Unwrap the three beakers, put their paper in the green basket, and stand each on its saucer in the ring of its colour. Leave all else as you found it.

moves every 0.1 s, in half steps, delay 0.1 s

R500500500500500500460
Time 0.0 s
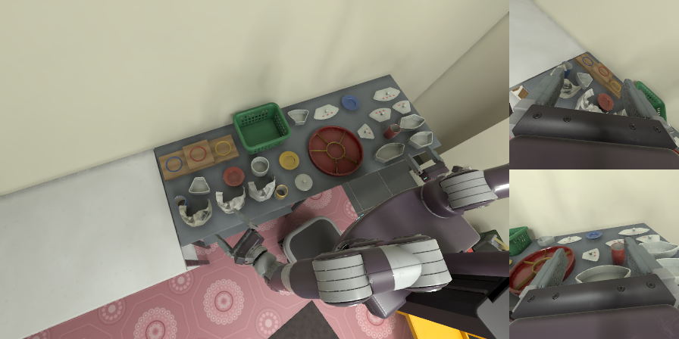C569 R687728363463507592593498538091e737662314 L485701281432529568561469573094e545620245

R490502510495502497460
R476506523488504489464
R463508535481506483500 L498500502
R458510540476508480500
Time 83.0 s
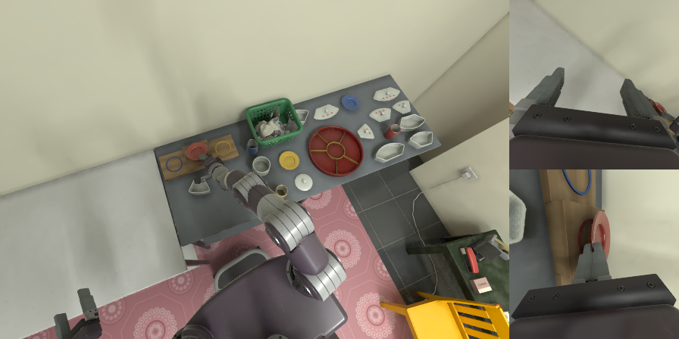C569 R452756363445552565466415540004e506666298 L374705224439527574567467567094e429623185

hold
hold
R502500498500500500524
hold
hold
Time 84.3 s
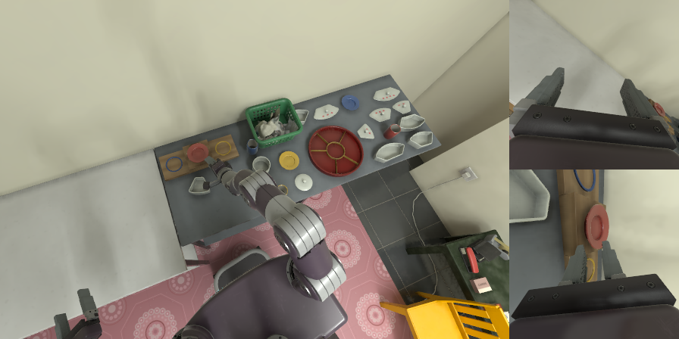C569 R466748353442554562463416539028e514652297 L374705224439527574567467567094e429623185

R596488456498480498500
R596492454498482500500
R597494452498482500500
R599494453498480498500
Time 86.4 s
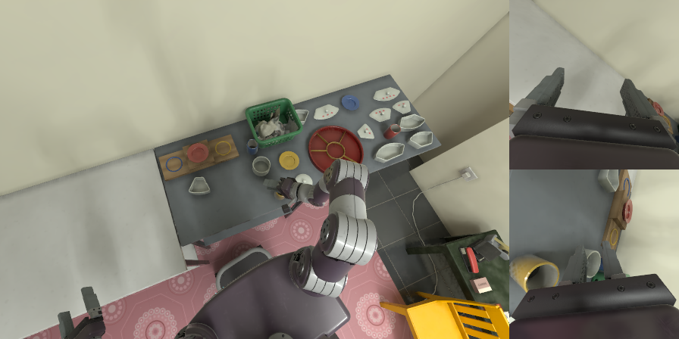C569 R527742329426557535448418524028e572641305 L379705228439527575567467567094e437623191

B503444501
B504440501
B504440500
B503441500
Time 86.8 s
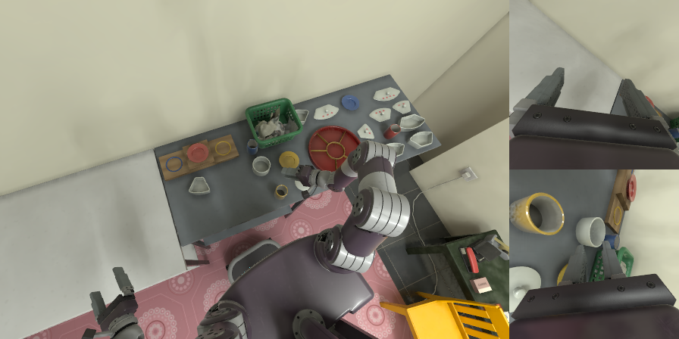C569 R548743344426557535448418524028e593641319 L401704242439527574567467567094e458623205

B503446501
B503457501
B502467500
B501478500
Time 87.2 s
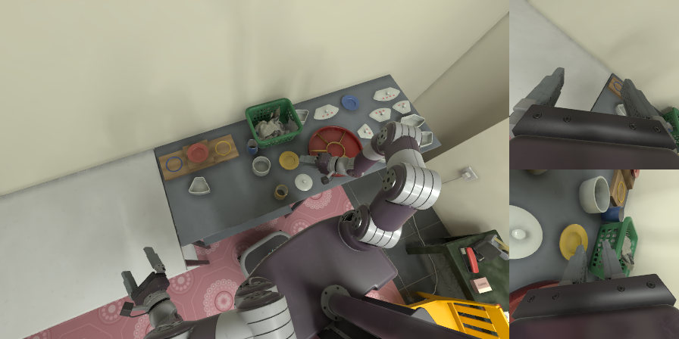C569 R567743357425557534449418525028e609641331 L420704255439527574567468567094e474623217

hold
hold
R495500497500500500508 B500500500
R496522501500500500500
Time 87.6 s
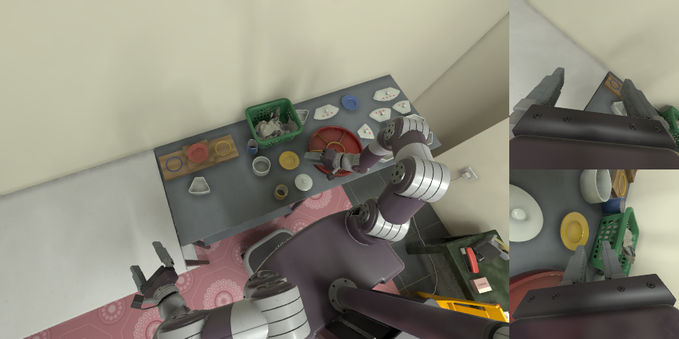C569 R568743359426557535448418524028e611641332 L421705256439527574567467567094e476623218

R496546507
R494558507
R491560504
R489558504
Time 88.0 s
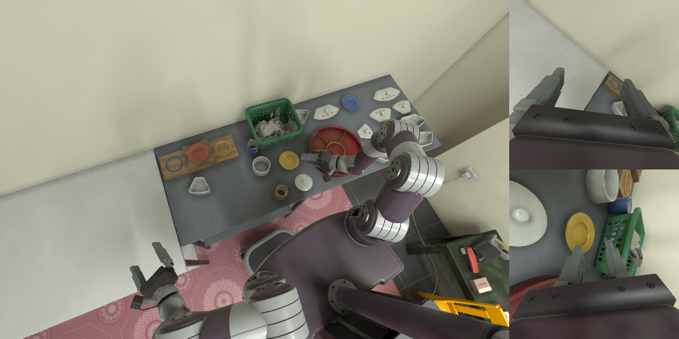C569 R567753360425557534449418524036e610653336 L422704257439527574567467567094e477623218

R489556504
R487548505
R482536508
R479518510
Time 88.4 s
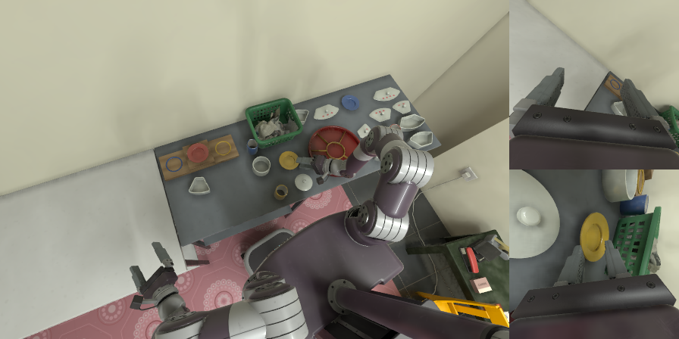C569 R564765362425557534449418524036e607664338 L422705257439527574567467567094e477623218

R480504508
R489498504502500498500
R498498502
hold
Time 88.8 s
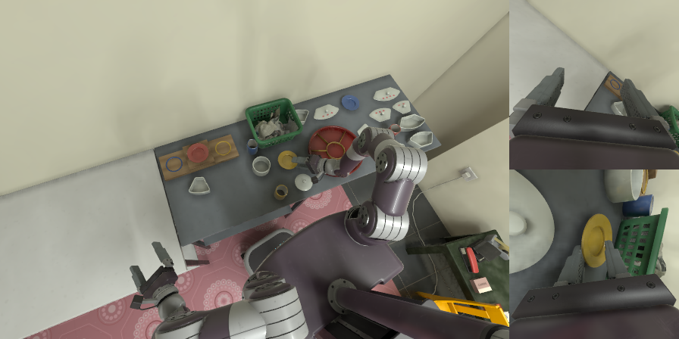C569 R560766363426557535448418524036e604664339 L422705257439527574567467567094e477623218

hold
R500498498500500500464
hold
hold
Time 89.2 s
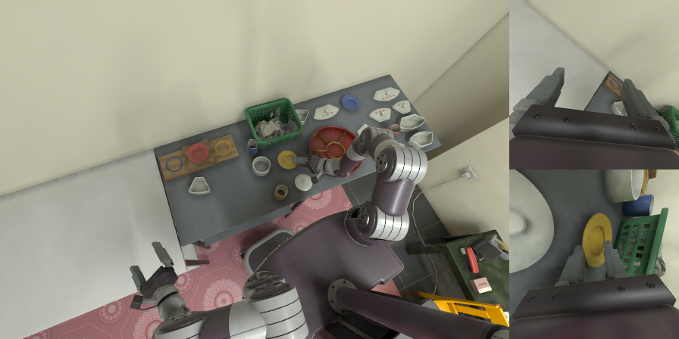C569 R560766363426557535448418524005e604664339 L422705257439527574567467567094e476623218

hold
R500496498
R497472495
R488446489
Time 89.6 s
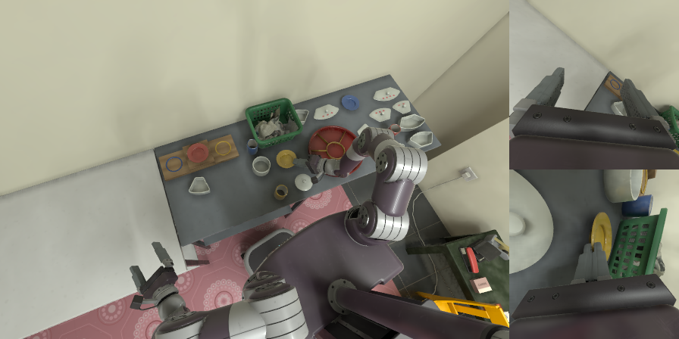C569 R560765363426557535448418524003e603662338 L422705257439527574567467567094e476623218

R471426473
R456416459500502502500
R444416457
R435420461503502503500e440430456 Le502500500
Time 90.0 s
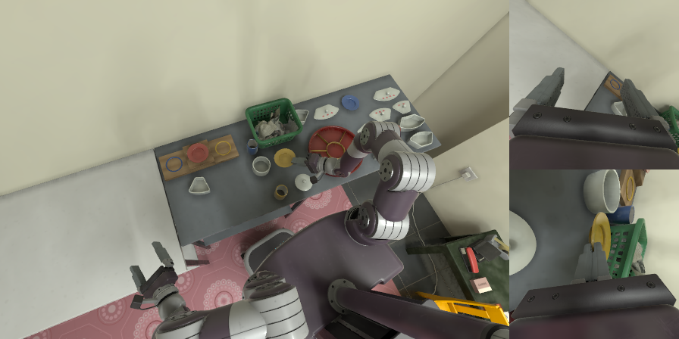C569 R553749357427558536447419525003e595644333 L422705257439527574567467567094e477623218

R423434468503506503500
R413448478503510503500
R403464493506512501500
R399478504508516500500
